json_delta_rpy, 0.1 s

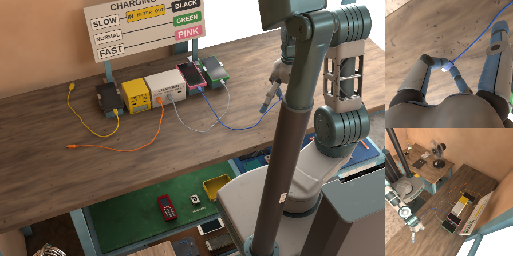R 448 -206 43, 1 -3 -100, 93 38 0, 11, tips 0 -14 157, 113 0 147, 0 16 158, -114 0 146. Base. Camera -489 534 1123, 62 -26 -74, -38 -92 0

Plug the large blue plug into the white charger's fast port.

{"arm": {"position": {"x": 7.8, "y": 2.9, "z": 1.7}, "rotation": {"roll": -0.2, "pitch": -0.3, "yaw": 5.2}, "grip": 0.00, "thumb": {"thumb_x": 0.0, "thumb_y": -1.0, "thumb_z": 0.4}, "index": {"index_x": -0.6, "index_y": 0.0, "index_z": 1.2}}}
